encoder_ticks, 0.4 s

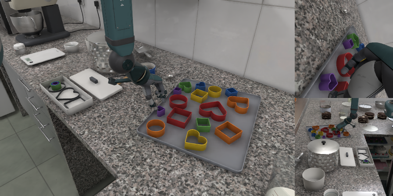R joints 0 67 113 -42 -33, 551 -8 54, 15 -33 -93, 90 43 0, 26, tips 15 18 124, 15 75 125, 6 43 74. Torso joints 906. Base. Camera 190 -519 498, 43 71 -56, 84 -53 -3
2051,2810,3336,1571,1677,26,15,18,124,15,75,125,6,43,74,906,0,0,2048

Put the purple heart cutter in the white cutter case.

2051,2844,3311,1562,1676,23,15,21,124,15,71,125,6,43,73,906,0,0,2048
